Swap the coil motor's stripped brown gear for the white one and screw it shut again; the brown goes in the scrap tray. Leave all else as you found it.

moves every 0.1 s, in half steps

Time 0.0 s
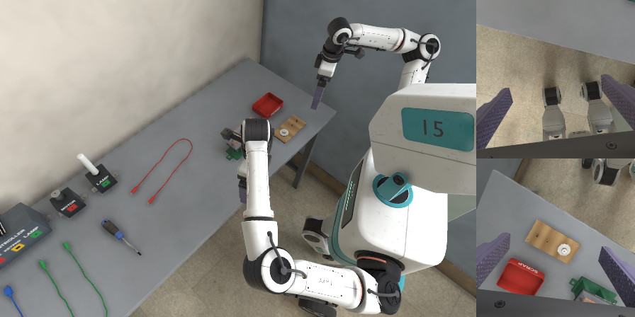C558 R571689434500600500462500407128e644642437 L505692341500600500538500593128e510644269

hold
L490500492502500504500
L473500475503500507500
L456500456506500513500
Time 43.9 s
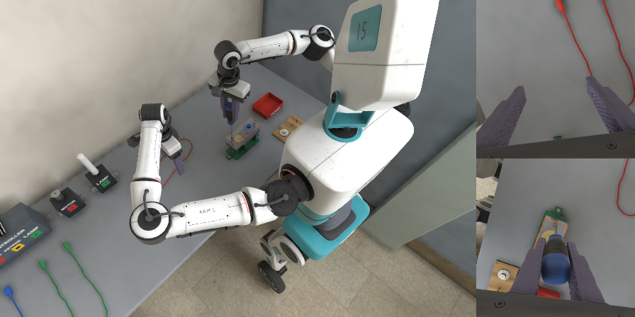C558 R487688406500600500420500560029e556631433 L436707368500600500433500574087e445648294

R501500502500610500500
R500498500500612500500
R499500498500612500500
R500500500499610498500
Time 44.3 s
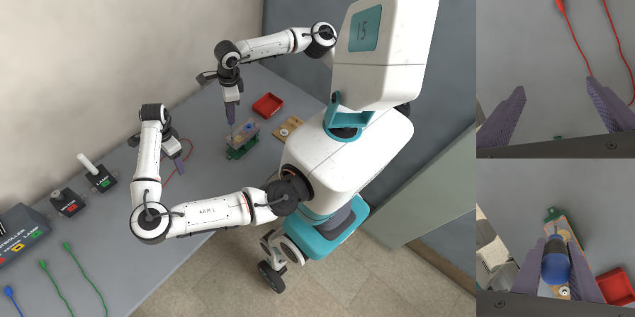C558 R487688406500600500494500600029e557628432 L436707368500600500433500574087e445648294

R500500500499610498500
R500500500500612500500e507478490
R501498502500612500500
R501498502500610500500
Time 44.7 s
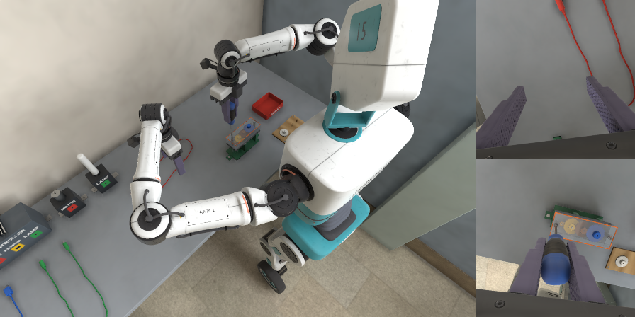C558 R487688406500600499571500570029e558624430 L436707368500600500433500574087e445648294

R500500500500610500500
R500500500500612500500
R500500500500612500500
R500498500500610500500
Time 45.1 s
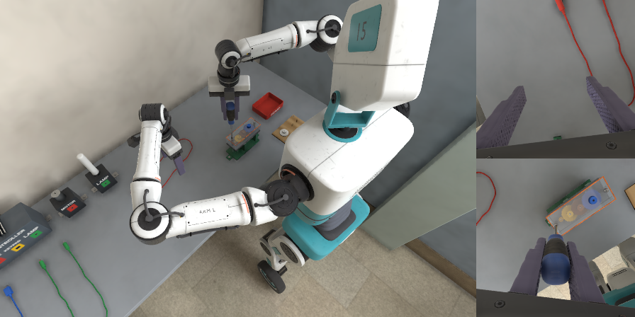C558 R487688406499600499600501492029e559620428 L436707368500600500433500574087e445648294

R500500500499602498500
R500506500499564498500
R500512500500514500500
R500510500500454500500e500506504
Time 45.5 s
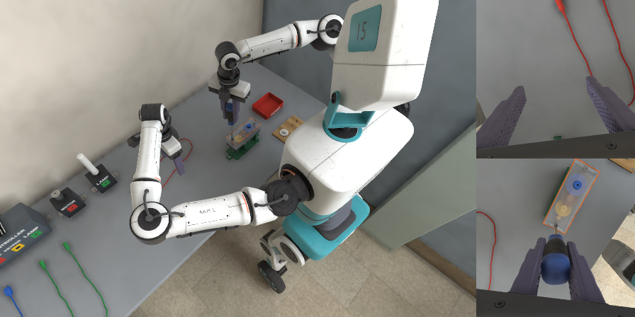C558 R487689406500600499592500462029e560618426 L436707368500600500433500574087e445648294

R500504500500408500500
R500504500501390502500
R500504500500386500500
R500504500500386500500
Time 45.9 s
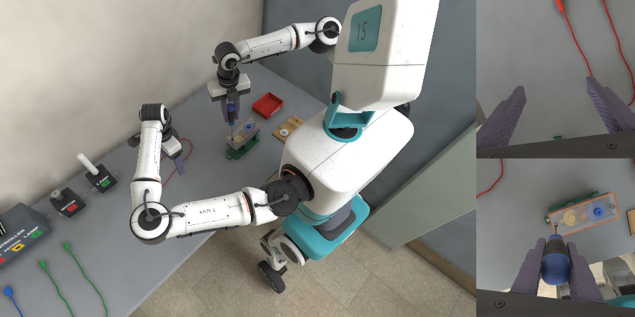C558 R487689406500600500591500541029e559622429 L436707368500600500433500574087e445648294

R500504500500386500500
R499504503498384501500
R499504503498384501500
R500504500500386500500
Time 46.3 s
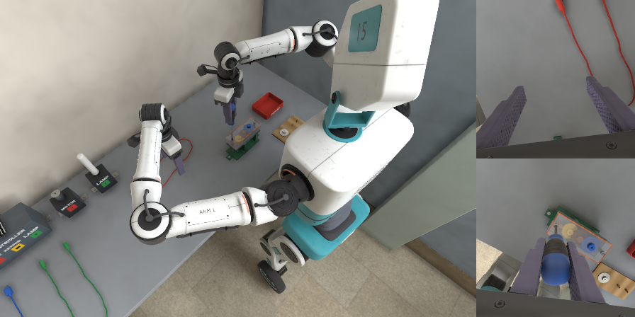C558 R487689406500600500527500596029e557627431 L436707368500600500433500574087e445648294

R500504500501386502500
R500504500500384500500
R498504501500384500500
R498504501500386500500
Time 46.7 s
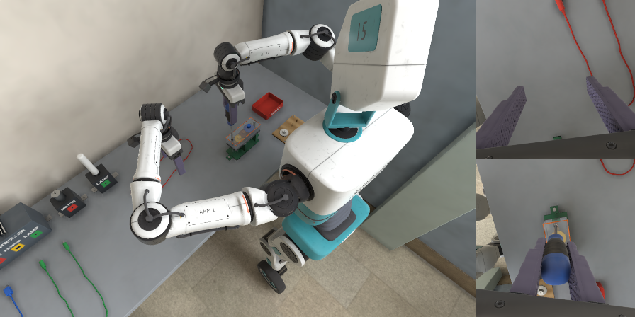C558 R487689406500600500444500583029e556631433 L436707368500600500433500574087e445648294

R498504501500386500500
R500504500500384500500e501510506
R500504500498384501500
R498504501498386501500
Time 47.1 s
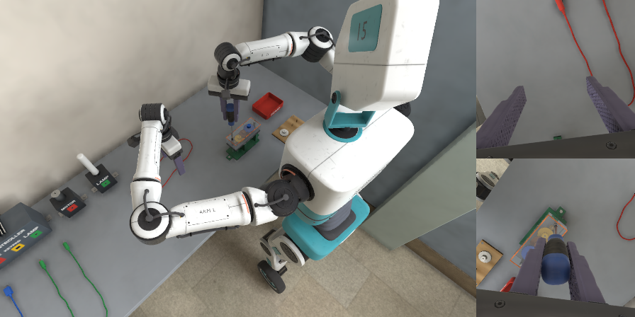C558 R487689406500600501402500521029e556633434 L436707368500600500433500574087e445648294

R498504501500386500500
R500504500500384500500
R500504500501384502500
R500504500500386500500
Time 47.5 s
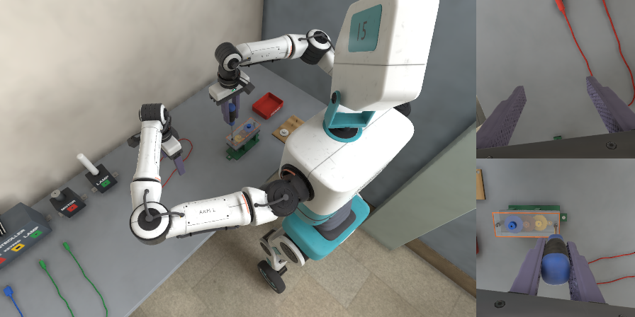C558 R487689406499600501428500431029e555636435 L436707368500600500433500574087e445648294

R498504501500394500500
R498504501500432500500
hold
R500504500
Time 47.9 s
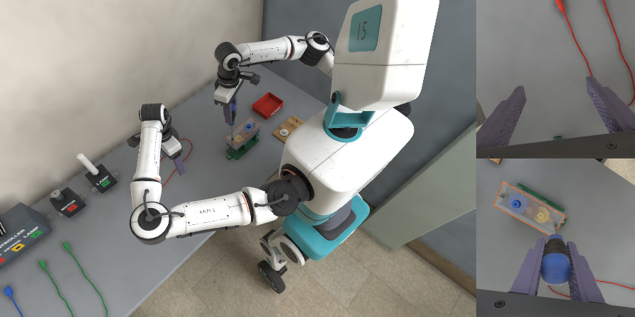C558 R487689406499600500460500408029e555638435 L436707368500600500433500574087e445648294

hold
R500502500
R500496500500506500500
R500490500500520500500
